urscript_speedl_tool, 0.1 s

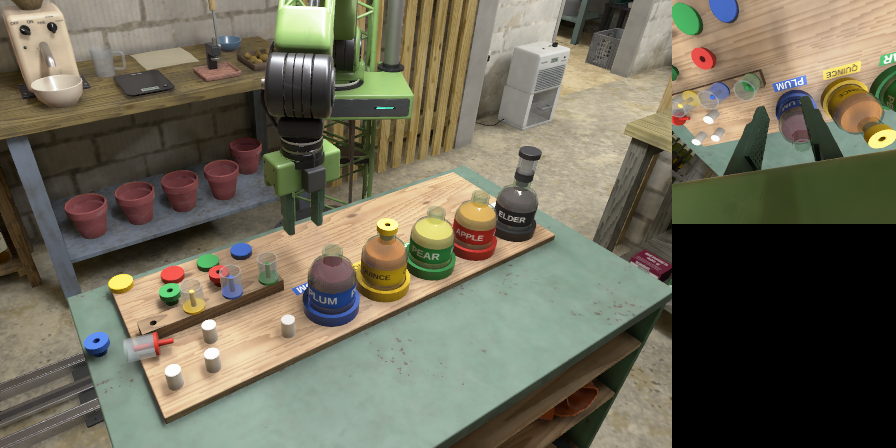R -44 499 700, 0 100 0, 84 0 54, 42. Base. Camera 638, 1 58 82, 100 -2 0

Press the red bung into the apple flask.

speedl(in_tool([0.116, -0.187, 0.070, 0.00, 0.00, 0.00]), a=5)
rq_move(130)
set_base([0.000, 0.000, 0.00])
